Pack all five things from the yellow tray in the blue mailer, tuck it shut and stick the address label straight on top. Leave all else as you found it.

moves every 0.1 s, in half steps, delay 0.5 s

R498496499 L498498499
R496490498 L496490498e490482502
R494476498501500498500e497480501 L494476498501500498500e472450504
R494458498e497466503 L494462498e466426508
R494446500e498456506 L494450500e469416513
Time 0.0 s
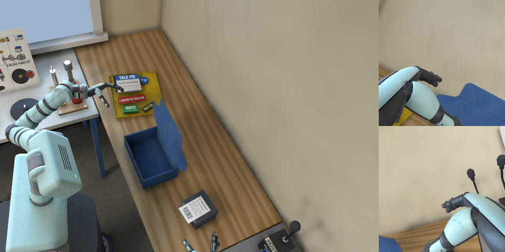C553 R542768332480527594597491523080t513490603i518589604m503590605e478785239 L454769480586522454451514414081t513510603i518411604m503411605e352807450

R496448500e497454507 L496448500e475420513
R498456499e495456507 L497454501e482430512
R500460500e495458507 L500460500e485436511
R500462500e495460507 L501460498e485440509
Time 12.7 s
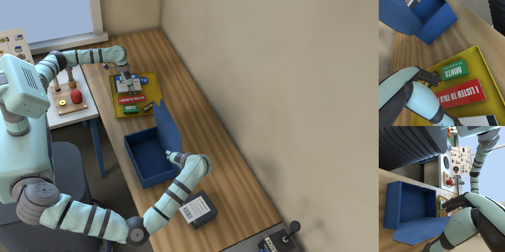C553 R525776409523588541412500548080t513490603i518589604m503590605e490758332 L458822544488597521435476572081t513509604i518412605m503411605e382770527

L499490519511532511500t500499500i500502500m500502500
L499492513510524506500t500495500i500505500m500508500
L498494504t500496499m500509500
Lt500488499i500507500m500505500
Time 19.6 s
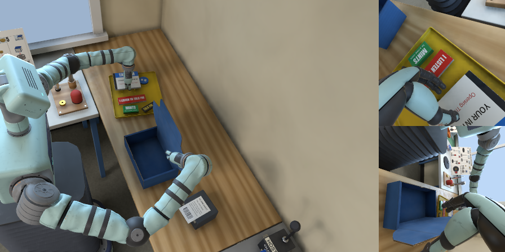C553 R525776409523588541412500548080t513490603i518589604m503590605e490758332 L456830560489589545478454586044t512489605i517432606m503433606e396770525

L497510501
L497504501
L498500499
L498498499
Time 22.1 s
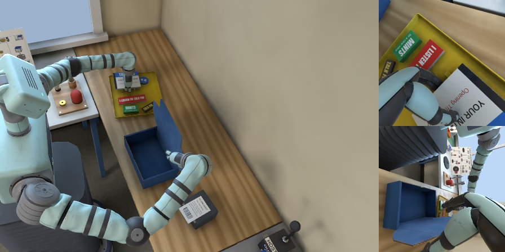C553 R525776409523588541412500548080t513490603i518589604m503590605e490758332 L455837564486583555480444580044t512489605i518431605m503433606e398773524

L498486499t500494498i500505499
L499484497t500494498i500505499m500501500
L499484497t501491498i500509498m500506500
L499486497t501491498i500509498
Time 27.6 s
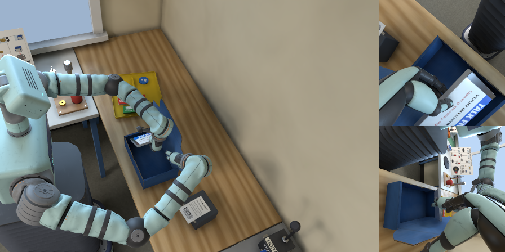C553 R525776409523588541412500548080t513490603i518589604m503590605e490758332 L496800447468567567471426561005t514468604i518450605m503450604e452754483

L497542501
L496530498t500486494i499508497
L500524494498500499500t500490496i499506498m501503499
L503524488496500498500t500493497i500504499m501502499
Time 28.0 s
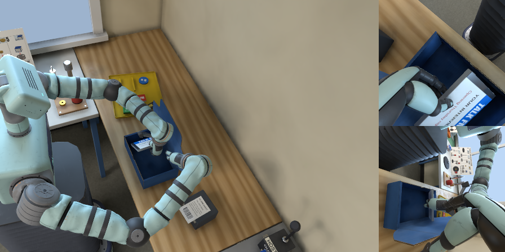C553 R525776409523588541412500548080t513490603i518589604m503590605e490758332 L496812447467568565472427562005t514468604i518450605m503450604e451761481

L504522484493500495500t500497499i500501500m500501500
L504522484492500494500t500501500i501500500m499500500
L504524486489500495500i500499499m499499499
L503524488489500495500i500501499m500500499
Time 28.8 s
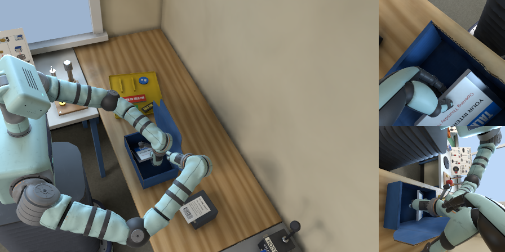C553 R525776409523588541412500548080t513490603i518589604m503590605e490758332 L498828443469572562471431566008t513469604i518449605m503449605e449771475

L495510507488500493500t500512500i500490500m501491500
L488502514490500494500t500504500i500497500m501497500
L486500518492498494500t500508500i500493500m500492500
L486500518492498494500i500497500m500496500
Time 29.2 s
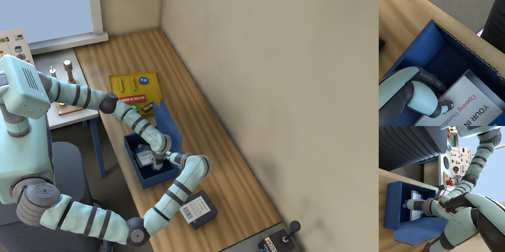C553 R525776409523588541412500548080t513490603i518589604m503590605e490758332 L499834441472578556468438572012t513471604i518447605m503447605e447774475

L491498511
hold
hold
hold
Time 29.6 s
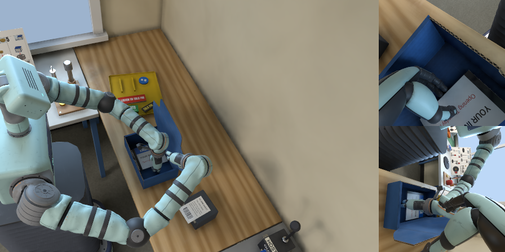C553 R525776409523588541412500548080t513490603i518589604m503590605e490758332 L498837441476584549465446576032t513482604i518437605m504438605e443778480

hold
hold
L497498503
hold
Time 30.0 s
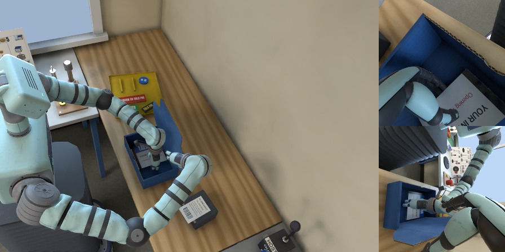C553 R525776409523588541412500548080t513490603i518589604m503590605e490758332 L497838444478586545463450578040t513487604i518435605m504434605e440779484

hold
L497496501
hold
hold
hold
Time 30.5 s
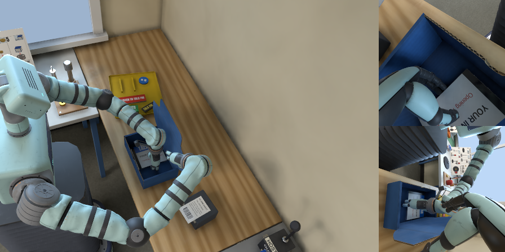C553 R525776409523588541412500548080t513490603i518589604m503590605e490758332 L497838444478586545463450578040t513487604i518434605m504434605e440779484

L500496494493500495500t500501500i500498500m500499500
L504494486488500493500t500502500m500498500
L504482486489500495500
L501464492493500497500t500500501i500500501m500499500
L499440502498494499500
L496420509503488503500t500498500i500502500m500502500
L489416521506486507500t500495499i500503499
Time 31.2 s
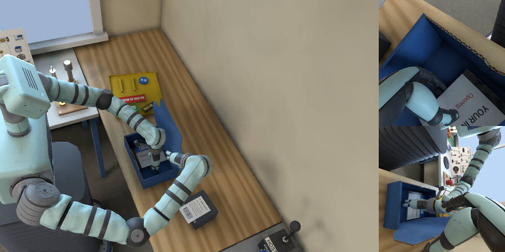C553 R525776409523588541412500548080t513490603i518589604m503590605e490758332 L497838443479588544462452579041t513487604i518434605m504434605e440780485

L484424534504482506500t500493499i500504499m500502500e501464533
L481446540497472497500t500496500i500502500
L479468541489466485500t500502500i500498500m500499500
L477480545484462476500t500506500i500496500m500498500
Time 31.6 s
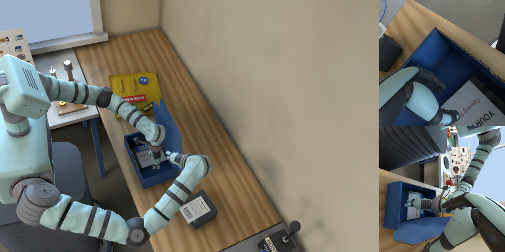C553 R525776409523588541412500548080t513490603i518589604m503590605e490758332 L498830442481590538460457581043t513489605i518433606m504432605e440778487

L475486550483458473500i500497500
L472490553483458473500t500505500i500496500m500497500
L471494555483458473500
L470496557483458473500t500503500i500497500m500497500e405532541
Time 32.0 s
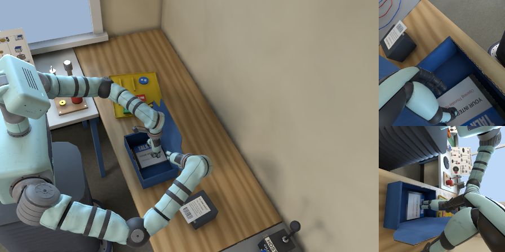C553 R525776409523588541412500548080t513490603i518589604m503590605e490758332 L495815448474590536448456573035t513483604i518436605m504434605e439770496

L470496557481460473500
L470496557481458473500t500503500i500498500m500497500
L469496559483458473500m500498500
L470498557483458473500t500503500i500497500m500498500
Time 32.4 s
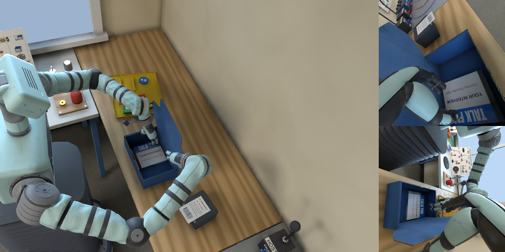C553 R525776409523588541412500548080t513490603i518589604m503590605e490758332 L491812458485597517421478557043t513488604i518433605m504432605e423775510

L471500555484458472500i500498500
L471500555484458472500t500503500i500497500m500498500
L471500555484458472500i500499500
L475502555484458472500t500503500i500497500m500497500
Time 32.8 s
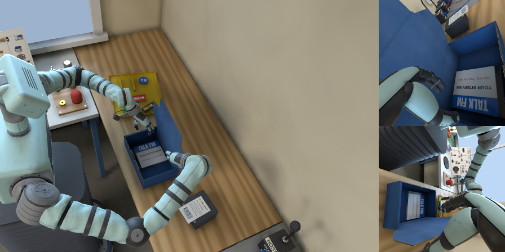C553 R525776409523588541412500548080t513490603i518589604m503590605e490758332 L485811470503600501405502530049t513491604i518430605m504429605e402781518

L479506556483456473500
L482508560483452484500
L484510560483450495500
L487514562482450501500
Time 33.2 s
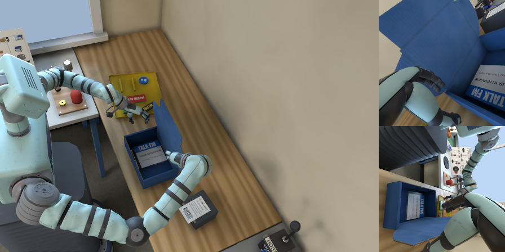C553 R525776409523588541412500548080t513490603i518589604m503590605e490758332 L479811482525596491403525497054t513494604i518427605m504427605e380786518

L491514563483448504500
L494516562483448504500
L496516563483448504500
L497516564483448504500
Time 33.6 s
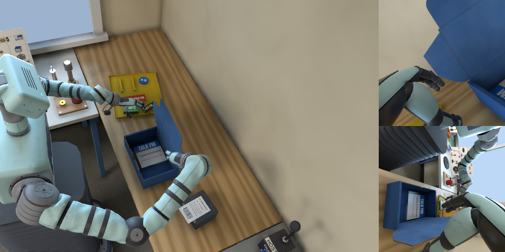C553 R525776409523588541412500548080t513490603i518589604m503590605e490758333 L475811495544589490416538462059t513496604i518425605m504425605e365796507

L496516561481450503500
L497516559481450503500
L495516559482448506500
L496516552482448506500e568510472
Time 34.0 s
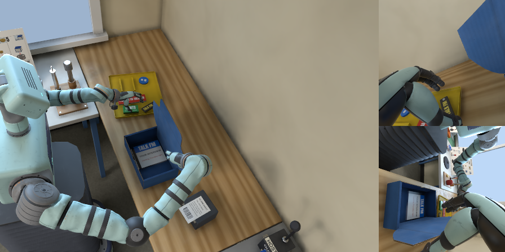C553 R525776409523588541412500548080t513490603i518589604m503590605e490758333 L474815509546589495436529429059t513497604i518424605m504425605e367804497

L496518546483450504500e566504477
L493524549491452501500e551502482
L488528549500456500500e535500489
L485530541505460498500
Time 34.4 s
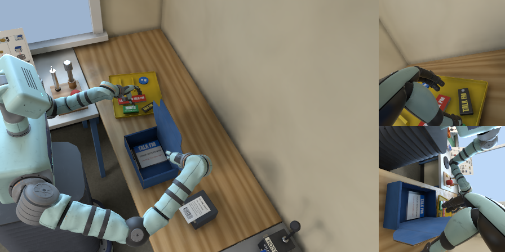C553 R525776409523588541412500548080t513490603i518589604m503590605e490758333 L473818524545589499468516407060t513497604i518424605m504425605e376810488

L486528529508466497500
L492516514505480498500
L497504501502492501500
hold
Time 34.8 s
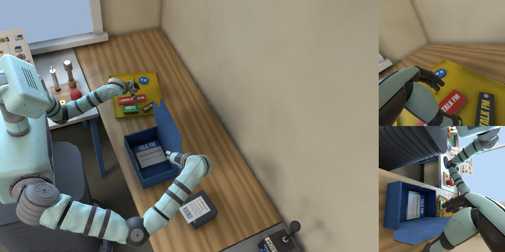C553 R525776409523588541412500548080t513490603i518589604m503590605e490758333 L472823536543590506504504400060t513497604i518424605m504425605e389811483

hold
L498498499
hold
L498508499
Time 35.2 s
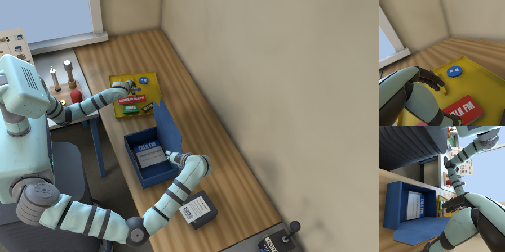C553 R525776409523588541412500548080t513490603i518589604m503590605e490758332 L469828543542589519528508404060t513497604i518424605m504425605e392811481

L499528497
L500540496500502500500
L502540496
L501534498
L498526499e492498508
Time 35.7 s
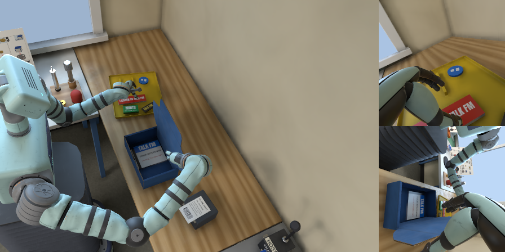C553 R525776409523588541412500548080t513490603i518589604m503590605e490758332 L469828543541589520529508405060t513497604i518424605m504425605e392811481

L496516498
hold
hold
L500500500
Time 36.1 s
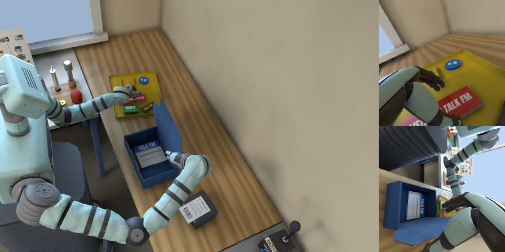C553 R525776409523588541412500548080t513490603i518589604m503590605e490758332 L470836543541589520528508404060t513497604i518424605m504425605e391812480

Lt499493500i500507500m500506500
Lt499487500i500513500m500511500
Li500513500m500512500
Lt499496500i500501500m500500501
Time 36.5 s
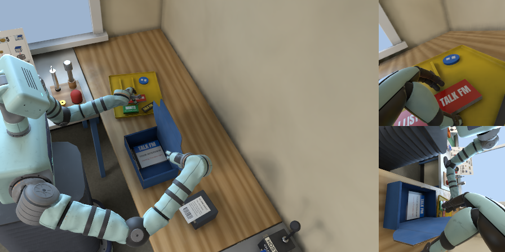C553 R525776409523588541412500548080t513490603i518589604m503590605e490758333 L470840543541589519528508404059t514496604i518424605m504425605e390812481

Lt499494500i500501500m500501500
Lt500490499i499502500m500502499
Lt500489499i499505500
Lt499489498i499506499m500506499
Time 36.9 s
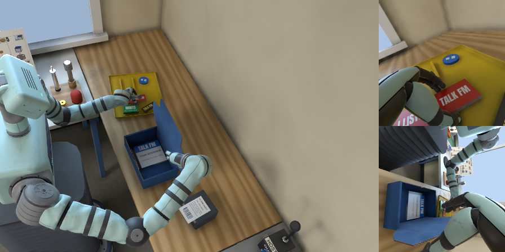C553 R525776409523588541412500548080t513490603i518589604m503590605e490758333 L470840543541589519528508404046t514490604i518433605m504431605e390812481

Lt499489499i500506499
Lm500507499
hold
L498490499
L498476499500502500500
L499452497500506500500
L499430493500512500500
L500428478500518500500e496498505
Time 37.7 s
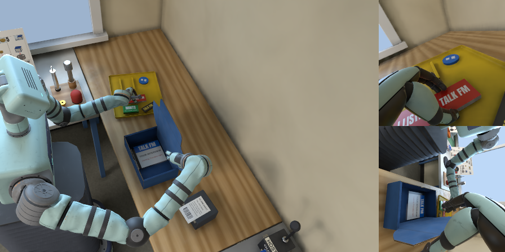C553 R525776409523588541412500548080t513490603i518589604m503590605e490758333 L470840543541589520528508404041t514487604i518436605m504431605e390812481

L502444460500522500500e488502502
L502460442500526500500e481504494
L505468431498532499500
L507474421498536499500
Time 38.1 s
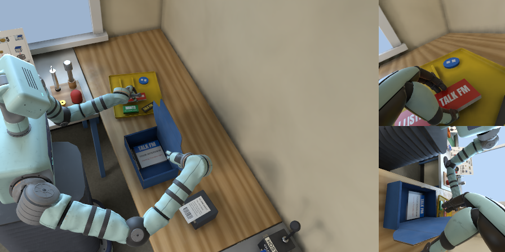C553 R525776409523588541412500548080t513490603i518589604m503590605e490758333 L470835543542589519526508404041t513487605i518436605m503431605e390812481

L505478414500536500500
L507476410500536500500t501489498e480506490
L507476410498536499500e483504493
L509480411498536499500e488502493
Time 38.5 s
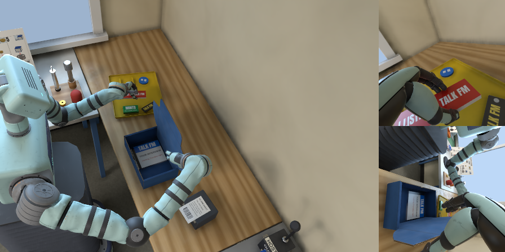C553 R525776409523588541412500548080t513490603i518589604m503590605e490758332 L470823534544589512510508401041t513487605i518436605m503431605e387812481

L511482410500536500500e494502493
L515484411500536500500e502502494
L519486413498536499500e508500497
L523490412498536499500e513498501
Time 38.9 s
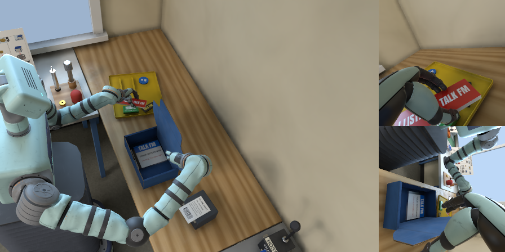C553 R525776409523588541412500548080t513490603i518589604m503590605e490758333 L472818515546589499483508402041t513487605i518436605m503431605e382814477

L528496412498536499500e519498501
L530498413497536501500e525498502
L531500413497536501500e531498504
L532502418498536499500
